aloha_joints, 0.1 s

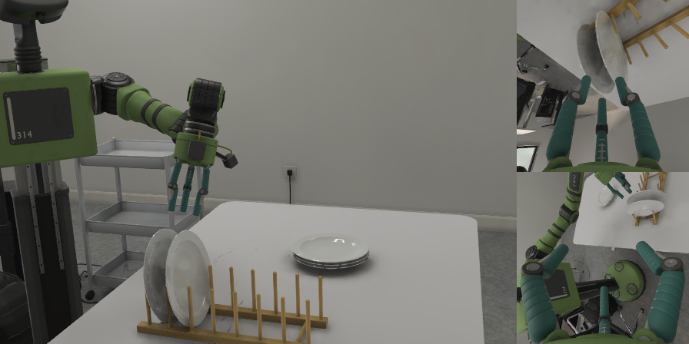R joints 88 47 -49 85 -52 91 -24, 479 -131 464, -2 82 -57, 96 -13 -23, 102. L joints 69 25 -33 64 -118 105 154, 621 197 231, 14 -32 -94, 76 64 -11, 44. Torso joints 698. Camera 1728 -178 598, -87 43 -25, 45 89 -4
[1.202, 0.429, -0.571, 1.109, -2.054, 1.827, 2.690, 0.43, 1.542, 0.823, -0.852, 1.478, -0.914, 1.584, -0.417, 1.00, 0.698]

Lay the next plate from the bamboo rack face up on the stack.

[1.198, 0.428, -0.573, 1.103, -2.055, 1.820, 2.681, 0.43, 1.542, 0.822, -0.852, 1.478, -0.914, 1.584, -0.416, 1.00, 0.698]
